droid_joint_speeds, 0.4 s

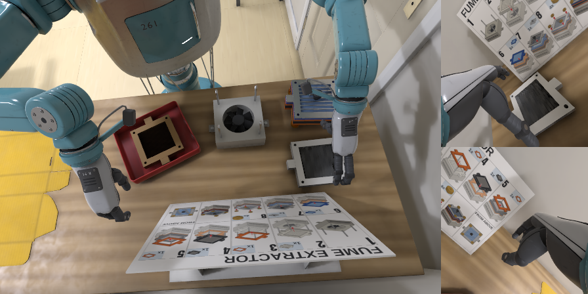R joints 108 48 -86 103 -119 86 -108, 596 -248 193, 0 -1 -100, 96 -30 0, 26, tips 15 18 124, 15 75 125, 7 44 74. L joints 83 38 -68 75 65 -60 14, 675 228 78, 0 0 -100, -94 35 0, 96, tips 15 33 110, 21 -126 111, 4 -126 112. Torso joints 224. Base. Camera 785 -71 705, -37 9 -92, 43 90 -9

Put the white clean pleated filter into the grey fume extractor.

[0.00, 0.00, 0.00, 0.00, 0.00, 0.00, 0.00, 0.73, 0.000, 0.000, 0.000, 0.000, 0.000, 0.000, 0.000, 0.000, 0.000, -0.03, -0.03, -0.01, 0.04, -0.06, 0.01, 0.07, 0.00, 0.000, 0.000, 0.000, 0.000, 0.000, 0.000, 0.000, 0.000, 0.000, 0.000, 0.000, 0.000, 0.000]
